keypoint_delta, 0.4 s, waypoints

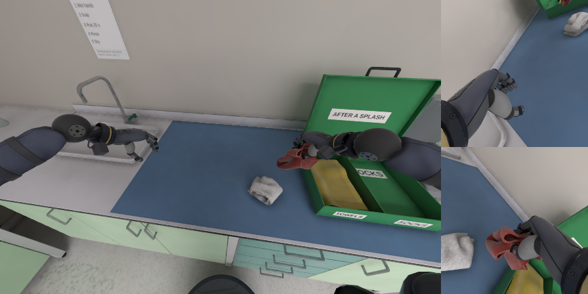R 288 387 375, -7 98 20, -27 -21 94, 7, tips 14 40 122, 21 61 125, 4 63 125, -13 58 122, -27 59 109. L -278 401 393, 10 99 10, -68 14 -72, 45, tips 15 -17 124, 21 -77 125, 4 -77 126, -13 -78 122, -28 -80 109. Base. Head -6 43. Camera 1477, 0 68 73, 100 0 0

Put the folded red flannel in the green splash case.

R639501549510500508527503496t503514495i500490497m500494498r501499499l500500500 L500500500497501497503500504t500500500i500500500m500500500r500501500l500500500 B500500500
